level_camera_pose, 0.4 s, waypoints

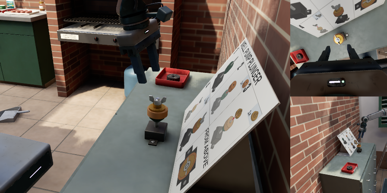R 14 235 624, 26 96 5, -53 18 -83, 56. Camera 432, 1 44 90, 100 -2 0
R503559406526596505447518417056

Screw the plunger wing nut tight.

R501554405537593509459524412056
